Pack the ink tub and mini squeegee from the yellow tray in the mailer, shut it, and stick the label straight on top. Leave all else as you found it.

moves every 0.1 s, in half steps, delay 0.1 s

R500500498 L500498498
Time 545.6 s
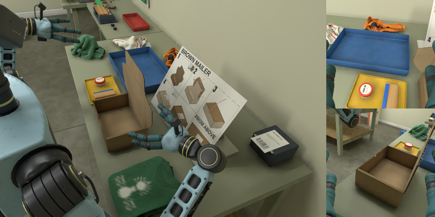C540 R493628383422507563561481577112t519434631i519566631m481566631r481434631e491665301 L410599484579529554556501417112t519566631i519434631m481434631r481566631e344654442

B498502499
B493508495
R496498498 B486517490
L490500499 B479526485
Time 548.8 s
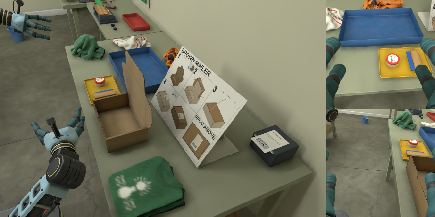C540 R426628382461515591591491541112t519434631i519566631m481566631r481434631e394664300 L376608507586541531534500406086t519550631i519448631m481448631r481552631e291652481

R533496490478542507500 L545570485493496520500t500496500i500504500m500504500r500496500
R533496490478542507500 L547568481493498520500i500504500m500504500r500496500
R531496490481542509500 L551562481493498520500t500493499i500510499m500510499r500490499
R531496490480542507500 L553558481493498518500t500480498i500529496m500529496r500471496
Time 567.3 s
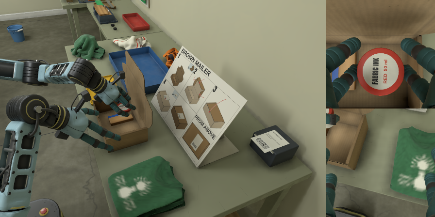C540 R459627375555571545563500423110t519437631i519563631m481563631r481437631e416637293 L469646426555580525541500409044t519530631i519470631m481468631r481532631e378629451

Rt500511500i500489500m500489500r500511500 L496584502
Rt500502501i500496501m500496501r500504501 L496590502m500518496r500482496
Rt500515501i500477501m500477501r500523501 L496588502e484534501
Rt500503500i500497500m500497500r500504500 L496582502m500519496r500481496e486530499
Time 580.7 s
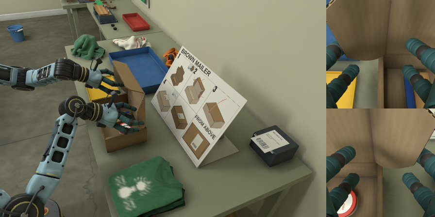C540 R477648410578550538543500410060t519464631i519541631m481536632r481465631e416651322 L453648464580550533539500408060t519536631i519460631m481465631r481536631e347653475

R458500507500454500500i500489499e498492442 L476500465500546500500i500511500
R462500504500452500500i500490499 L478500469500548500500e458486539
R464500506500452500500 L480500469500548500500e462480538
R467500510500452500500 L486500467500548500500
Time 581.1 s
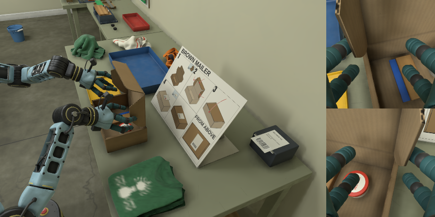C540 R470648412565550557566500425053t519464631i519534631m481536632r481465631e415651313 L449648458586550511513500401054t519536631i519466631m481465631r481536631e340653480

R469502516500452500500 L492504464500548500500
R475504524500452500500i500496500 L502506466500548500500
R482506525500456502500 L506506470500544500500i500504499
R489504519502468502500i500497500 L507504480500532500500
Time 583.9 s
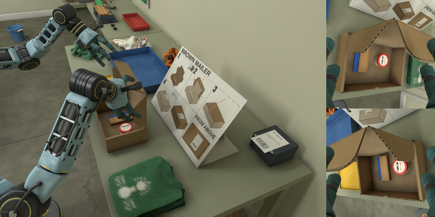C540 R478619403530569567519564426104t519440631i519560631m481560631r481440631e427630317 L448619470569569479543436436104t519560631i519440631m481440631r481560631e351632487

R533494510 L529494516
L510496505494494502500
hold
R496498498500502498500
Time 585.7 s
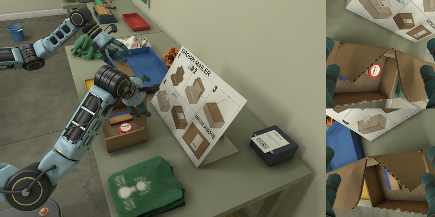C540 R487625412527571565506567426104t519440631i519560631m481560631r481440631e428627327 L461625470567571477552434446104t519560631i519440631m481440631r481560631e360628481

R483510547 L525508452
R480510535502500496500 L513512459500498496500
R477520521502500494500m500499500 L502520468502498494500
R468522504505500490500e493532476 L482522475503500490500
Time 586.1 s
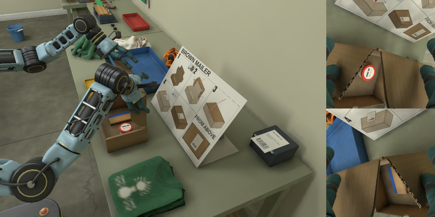C540 R484627420528570566507567426104t519440631i519560631m481561631r481440631e428628332 L465627462567571478551434446104t518560631i519440631m481439631r481560631e363629478

R459518489507500486500e489540457 L465518478507500486500m500502500e461540518
R451514479509500483500m500498501e487542447 L452514475507500484500e451542523
R446514477509500483500m500498501 L448514475507500482500
R446518477507500484500 L448518475507500482500
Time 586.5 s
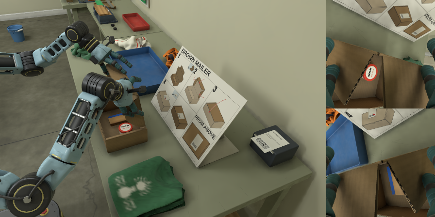C540 R478630418534565568513569428104t519440631i519560631m481561631r481439631e426634326 L459630459573565481546432443104t518560631i519440631m481439631r481560631e358636480

R449522479507500484500m500497501 L450522477507502484500m500502501
R451526479507500484500 L453528479507502484500
R453530481507498484500r500502501 L455530479507502484500
R455536483509498483500r500503501 L457534479507500482500r500497501
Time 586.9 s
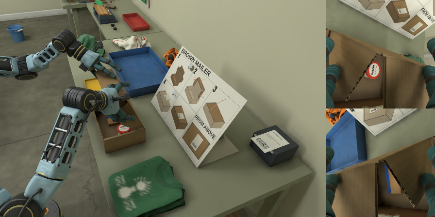C540 R469634414541558571520570432104t519440631i519560631m481560631r481438630e422642317 L451634455580558483538430440104t518560631i519440631m481440631r481562631e348643483

R459540483507498482500m500498500r500504501e459546458 L459538481509500481500r500496501e442546498
R463544482507500482500e452554467 L461544482509500483500e441554484
R467546484507500482500r500505502e444560475 L465546486509500483500r500495501e442558472
R475546486507500484500r500506502e441560484 L471546490509500485500m500502500r500494501e446558463
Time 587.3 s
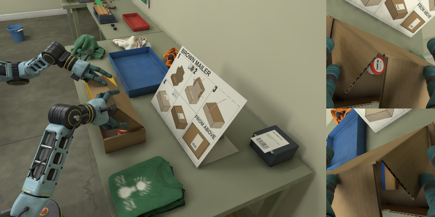C540 R462640411546549574528571436104t519440631i519560631m481559631r481437630e415649309 L444640451586549486530429436104t518560631i519440631m481440631r481563630e337651483

R481544487505500486500r500507503e441556492 L478544495507500488500r500493502e451554461
R491540489503502490500r500508503e450544495 L484540501505498492500r500492502e462542464
R495530488r500508502e462530498 L488530505504498494500r500492502e470530472
R499518490500502496500m500500501e478518499 L492518504r500492503e483518483
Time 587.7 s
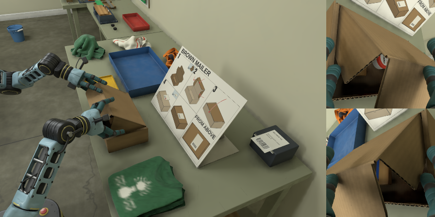C540 R459647409549542576534571439104t519440631i519560631m481559631r481438631e405659306 L440646451590543487524429434104t518560631i519440631m481441631r481563630e328660477

Rm500502500r500508502 L496512504r500492503
Rr500508502 Lm500497500r500492503
Rm500507498 Lm500495500
Rm500508498r500508502 Lm500494499r500491502
Rm500509497 Lm500492498r500490502
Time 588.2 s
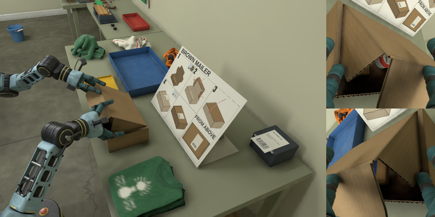C540 R459647408550541576535571439104t519440631i519560631m481554633r481439631e402661305 L439647451590541488523429433104t518560631i519440631m481445633r481562631e326663475

Rm500510497r500509502 L500504506488498497500m500491498
Rm500511497 L497502518467496490500m500490497r500490502
Rm500512497 L498500524459492491500m500490497r500491502
Rm500513496r500509502 L503502520468488500500m500489497e500524464
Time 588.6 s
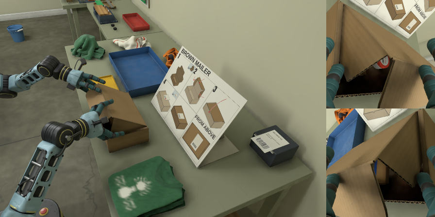C540 R459647408550541576535571439104t519440631i519560631m481555632r481439631e402661305 L439647453592537485521422441104t518560631i519440631m481445632r481556632e324663474

Rm500513496 L511504509487484513500m500488496r500501500e531524454
Rm500514496 L516506499503484520500m500486496r500506499e553520451
R500496496492502500500m500514495 L515510489517490521500m500485496r500507499e554508465
R494474492480502495500m500515495 L511512481531498516500m500484495
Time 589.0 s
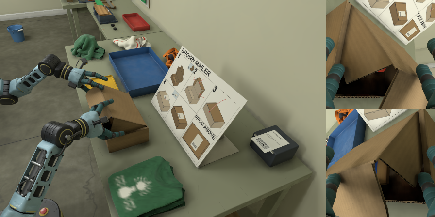C540 R458647408550541576535571439104t519440631i519560631m481556632r481440631e402661306 L440647454590541489531420448104t518560631i519440631m481445632r481556632e327667468

R480462493469502492500m500515495 L507512482533504512500m500483495r500503499
R460462501463502488500m500501500 L503512488522504507500m500482494
R440472510459502487500m500493502r500497499 L502510496m500482494
R431480516457502487500m500491503r500494499e532486566 Lm500481493
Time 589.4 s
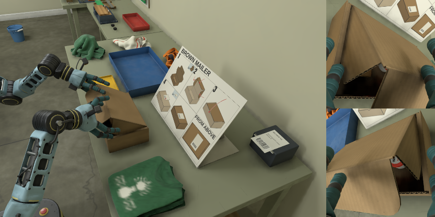C540 R454642407553551567538557427104t519440631i519560631m481569628r481447633e407658309 L441648451587548496535432436104t518560631i519440631m481445632r481561631e333666467

R427484517457502487500m500493502r500493498e527490580 Lm500480493
R427486517457504487500r500495499
R429490518457504487500 Lm500479492
R433496520457502487500 Lm500478492
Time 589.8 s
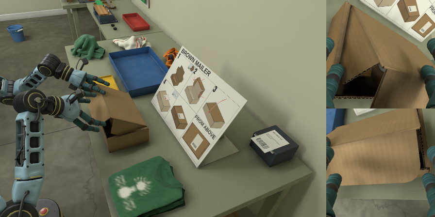C540 R442640409559561552540534415104t519440631i519560631m481561631r481441631e412655320 L441647451587548496535432436104t518560631i519440631m481444632r481560631e333666467

R449512519457502489500 Lm500478491
R469536520459502489500 Lm500477491
R491554519465502490500 Lm500476490
R505560516476500494500e500496508
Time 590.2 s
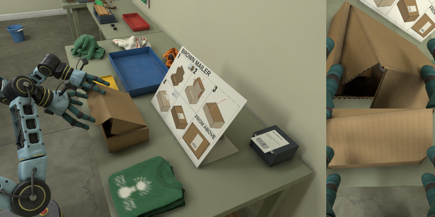C540 R434643412565567535541509409104t519440631i519560631m481561631r481440631e416651333 L441647451588548496535432436104t518560631i519440631m481444632r481560631e333666467

R517556515488500497500 Lm500475490
R525550514
R533544518 Lm500474489r500499500
R539536520t499500500 Lm500474489
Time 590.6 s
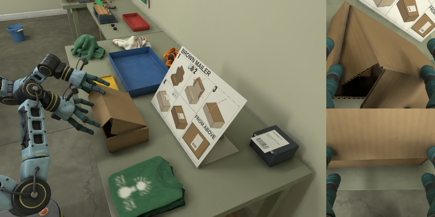C540 R438653415567568530540500409104t519440631i519560631m481561631r481440631e416651333 L441647451588548496534432436104t518560631i519440631m481443632r481560631e333666467

R535526518 Lm500473488
R523516511
Lm500472488
hold
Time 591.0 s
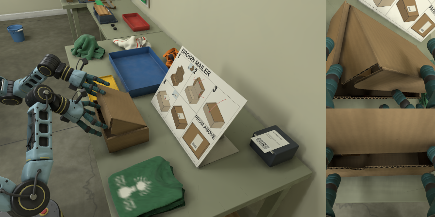C540 R443657417567568530541501409105t518439631i519560631m481561631r481440631e415652333 L441647451588548496534432435104t518560631i519440631m481443632r481560631e333666467

Rt500502500 Lm500471487
R500500504
L498512504500500502500m500471486r500500501
R498508502498502500500t500503501 L498514500508502503500
R498516498t501502501 L500516496518506505500m500470486
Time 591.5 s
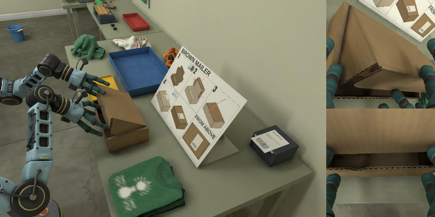C540 R443657417567568531541501409104t518439630i519560631m481561631r481440631e415652332 L441647451588548496534432435104t519560631i519440631m481442632r481560631e333666467

R498520498 L500518492524508506500m500470485
R498518498t501502501 L499520490526508506500
R496514498 L499518488528510504500m500482491
R492510497t501502501e500500496 L497508484530510504500m500513506r500499500
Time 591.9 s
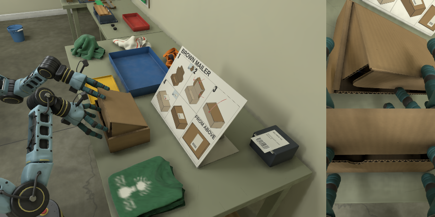C540 R443660417567568530541500409103t518441631i519560631m481561631r481440631e414653331 L442650450586551499533443425104t518560631i519440631m481417621r481561631e334665468

R488506493e502498496 L495508482530510504500m500522511
R487504491t501501500 L495510482530510504500m500521509
R485502477500502500500 L495508486538510506500m500513505r500500499
R481500457t500498499 L493508490549512509500e515478521
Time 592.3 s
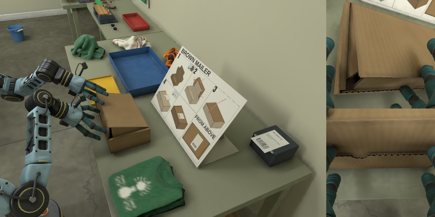C540 R441661416567568529540500408102t519442632i519560631m481561631r481440631e414653330 L441651447585553504530458414104t519560631i519440631m481435630r481561631e335664469

R488492431 L493512488553512511500e519476521
R500482408 L493514488553510511500
R515468395t499499500 L495516488547508511500
R527454392e502474402 L495516490541506509500
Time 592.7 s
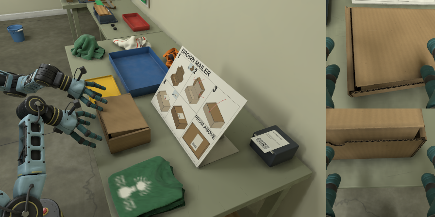C540 R440660404567568530540500408103t519440631i519560631m481561631r481440631e414654321 L440654446582555515526487404104t518560631i519440631m481439631r481560631e337661472

R534444402e506464411 L498514492531504508500
R535442418 L498512494522502507500
R525458448 L498506496514502503500
R512476475 Lr500499501
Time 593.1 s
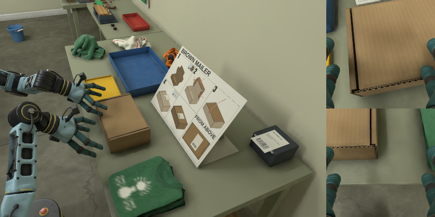C540 R445651388567568530540501408104t518440631i519560631m481561631r481440631e414649306 L440656445580555523524506403104t518560631i519440631m481439631r481560631e340659472

L498500500
hold
hold
hold
R531484482489484489500t500512500i500487500m500487500r500512500 L498478500t500495500i500505500m500506500r500495500
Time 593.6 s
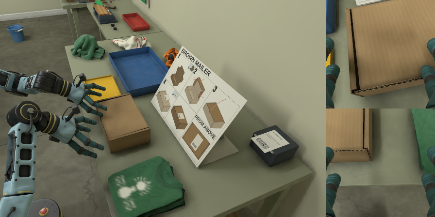C540 R447649386567568529540500408104t518440631i519560631m481561631r481440631e415648303 L440656445580555524523508403104t518560631i519440631m481439631r481560631e341659472

R562470464479470479500 L498454500500500502500
R587462448470458472500t500511500i500488500m500487500r500511500 L492438502t500495500
R593466444468456470500t500511500i500488500m500488500r500511500 L486436505498500502500t500495500i500504500m500505500r500496500e525478508
R593474444468454468500t500512500i500488500m500487500r500511500 L475442514498500504500t500495500i500504500m500505500r500496500
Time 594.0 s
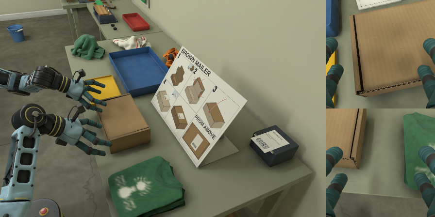C540 R455645382569565532552487415082t518451631i519549631m481549631r481450631e414642295 L440650445580556524523508403094t519555631i519444631m481445631r481556631e343658472

R593484446470454468500t500511500i500488500m500487500r500511500 L465448522496500504500t500495500i500505500m500505500r500495500
R593494446470454468500t500511500i500488500m500488500r500511500 L458456529496500506500t500495500i500505500m500505500r500495500
R593500446468454468500t500512500i500488500m500488500r500512500 L454458531495500508500t500495500i500505500m500505500r500495500
R595502444468454468500t500512500i500488500m500488500r500512500 L452460531495500508500t500495500i500505500m500505500r500495500
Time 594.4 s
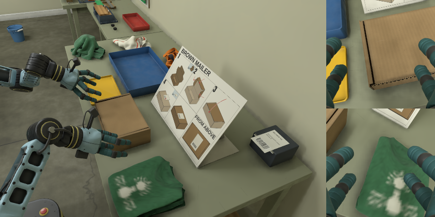C540 R472642373570559539567462437057t518464631i519536631m481536631r481461631e410632282 L435641448578558522523507403084t519550631i519449631m481450631r481551631e344655475

R595504444468454468500t500505500i500493500m500494500r500512500 L450460531495500508500t500495500i500505500m500505500r500495500
R595504444468454468500t500506500i500495500m500495500r500506500 L450460533495500508500t500495500i500505500m500505500r500495500
R595504444470454468500i500496500m500496500r500506500 L448460533495500508500t500495500i500505500m500505500r500495500e491482523
R595502444470454468500t500507498i500491498m500491498r500508498 L448460533495500508500t500495500i500505500m500505500r500495500e492478525
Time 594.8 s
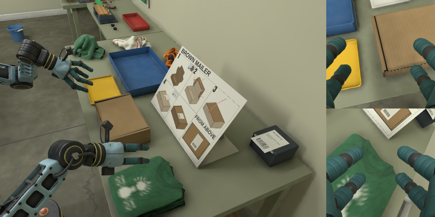C540 R489643364569555548572439467036t518474631i519526631m481527631r481474631e407626276 L426634453576562520522505403073t519544631i519454631m481455631r481546631e343653478

R595504444468454468500t500501500i500498500m500498500r500502500 L448460533495502508500t500495500i500505500m500505500r500495500e488470533
R595502446468454466500 L450460533495502508500t500495500i500505500m500505500r500495500e484462539
R597502446468454468500m500502501 L450460535495500510500t500495500i500505500m500505500r500495500e481456543
R597502446468456468500r500499500 L450460535495500510500t500495500i500505500m500505500r500495500e475450546
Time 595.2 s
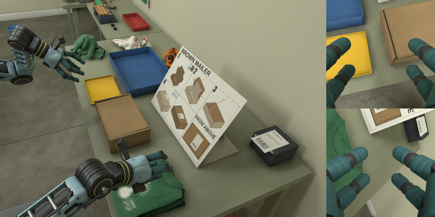C540 R505644354564552557564423499028t518478631i519522631m481522631r481478631e409625278 L418628458573566517521502402062t519538631i519459631m481460631r481541631e340648484

R589504450470458470500 L452462531495500508500t500495500i500505500m500505500r500495500e473452542
R558504468479470477500 L463474522t500495500i500505500m500505500r500495500e480464527
R527502486 Lt500495500i500505500m500505500r500495500
Lt500495500i500505500m500505500r500495500
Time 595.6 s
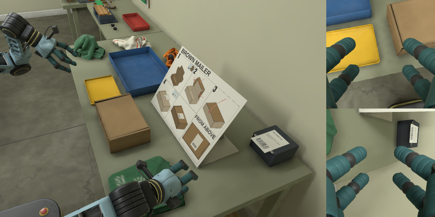C540 R521644346558552563546416527030t518477631i519523631m481523631r481477631e417628288 L410622464570570515520501402051t519532631i519465631m481465631r481536631e336641491

Lt500495500i500505500m500505500r500495500
Lt500495500i500505500m500505500r500495500
Lt500495500i500505500m500505500r500495500
Lt500495500i500505500m500505500r500495500
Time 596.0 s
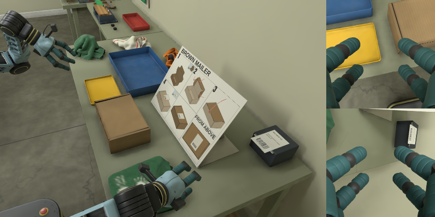C540 R522645346558552563544415529030t518477631i519523631m481523631r481477631e417628289 L409621464569570515521500402040t519526631i519470631m481471631r481530631e335640491

Lt500495500i500505500m500505500r500495500
R496498502 L498500502t500495500i500505500m500505500r500495500
Lt500495500i500506500m500505500r500494500
R496498502 Lt500495500i500505500m500505500r500495500
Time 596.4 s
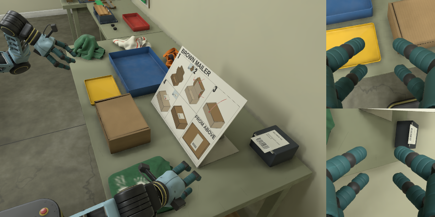C540 R522645346558552563544415529030t518477631i519523631m481523631r481477631e417628289 L409621464569570515521500402029t519520631i519475631m481476631r481525631e335640491

Lt500495500i500505500m500505500r500495500
Lt500495500i500506500m500505500r500494500
Lt500495500i500505500m500505500r500495500
Lt500496500i500505500m500505500r500495500
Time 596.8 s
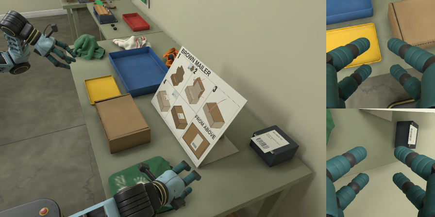C540 R522645346558552563544415529030t518477631i519523631m481523631r481477631e417628289 L409621464569570515521500402017t519514631i519481631m481482631r481519631e335640491

Li500505500m500505500r500494500
Li500505500m500505500r500495500 B501499501
Lt500499499i500502499m500501499r500498499 B506494504
Lt500494498i500508497m500508497r500492497 B514485510
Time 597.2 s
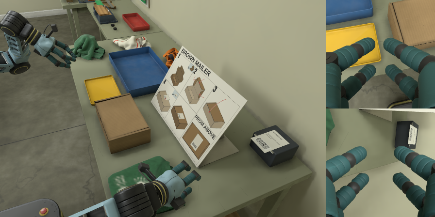C540 R522645346558552563544415529030t518477631i519523631m481523631r481477631e418628289 L409621464569570515521500402007t519511631i519487631m481487631r481513631e335640491

Lt500499499i500502499m500502499r500498499 B522475517
L508500496500500502500t500495498i500509497m500508497r500491497 B529467522
Lt500493496i500513494m500513494r500487494 B535461526
Lt500491496i500515493m500514493r500485493 B540457529
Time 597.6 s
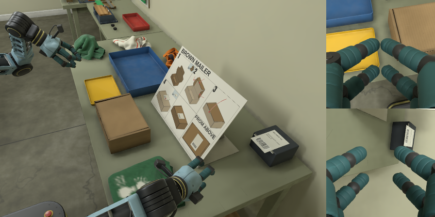C540 R535644350555552566543415531030t518477631i519523631m481523631r481477631e434628289 L417621463569570518525500403000t519507630i519491630m481491629r481508630e342640486

Lt500504502i500496502m500497502r500504502 B543454532
Lm500496503 B543453532
Lm500496503r500505502 B541455531
B538459528
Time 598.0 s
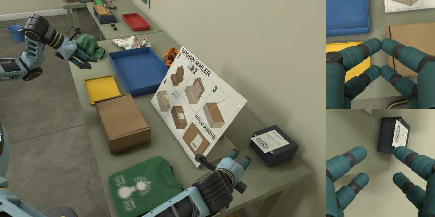C540 R561645360548552571540415535030t518477631i519523631m481523631r481477631e466628289 L433621461566571524534500406000t519508630i519492630m481492630r481508630e356640477

Lr500501501 B533465524
L492500502 B526471519
B518480514
B510489508
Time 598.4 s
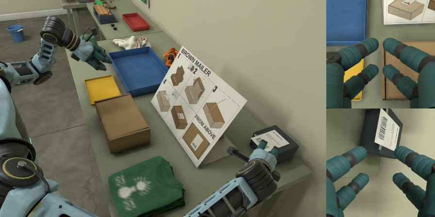C540 R582645369543552574537415538030t518477631i519523631m481523631r481477631e491628291 L447621461564571529541500409004t519510631i519490631m481490631r481510631e368640471

hold
hold
hold
hold
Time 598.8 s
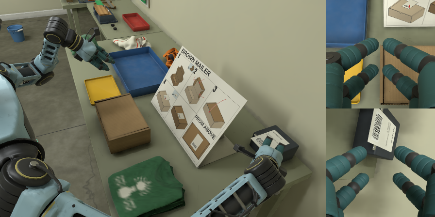C540 R584644371542552575536415539030t518477631i519523631m481523631r481477631e496628292 L448621461564571530542500409004t519510631i519490631m481490631r481510631e370640470

hold
hold
hold
hold
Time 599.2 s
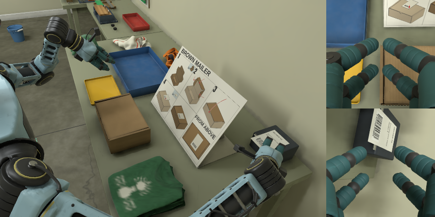C540 R585645371542552575537415538030t518477631i519523631m481523631r481477631e496628292 L448621461564571530542500409004t519510631i519490631m481490631r481510631e370640470

R507528518502514496500
R518560533506530494500
R523580547505540492500
R523578553507542492500
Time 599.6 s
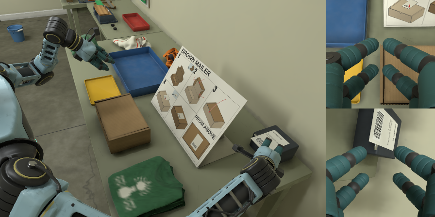C540 R586649374548551572538414535030t518477631i519523631m481523631r481477631e496630293 L448621461564571530542500409004t519510631i519490631m481490631r481510631e370640470

R520560559505538492500
R516538563504532494500
R512520561502526496500
R506508558500518498500
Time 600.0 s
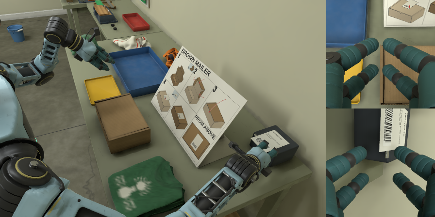C540 R591661383565546561541412523030t518477631i519523631m481523631r481477631e496635301 L448621461564571530542500409004t519510631i519490631m481490631r481510631e370640470

R497502552500512500500
R493498547500508500500
R494498530
R495498514
